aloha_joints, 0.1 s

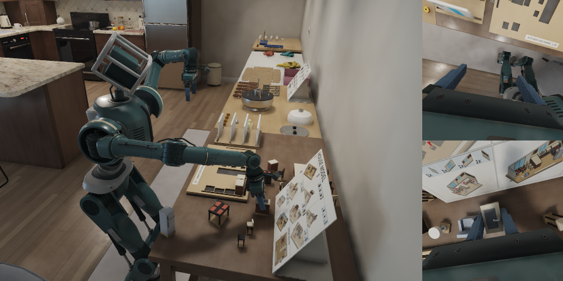R joints 96 12 -119 49 -77 59 36, 676 -133 49, 31 1 -95, 0 -100 -1, 36. L joints 19 119 17 123 -45 102 -142, 255 330 322, 0 0 -100, 0 -100 0, 110. Torso joints 371. Base. Camera 663 -1172 855, -17 87 -46, 98 20 1
[0.333, 2.082, 0.304, 2.147, -0.783, 1.788, -2.481, 1.00, 1.682, 0.202, -2.074, 0.851, -1.343, 1.033, 0.637, 0.32, 0.371, 0.000, 0.000, 0.000]

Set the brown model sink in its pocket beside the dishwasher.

[0.333, 2.082, 0.304, 2.147, -0.783, 1.788, -2.481, 1.00, 1.682, 0.202, -2.074, 0.852, -1.344, 1.032, 0.637, 0.25, 0.371, 0.000, 0.000, 0.000]
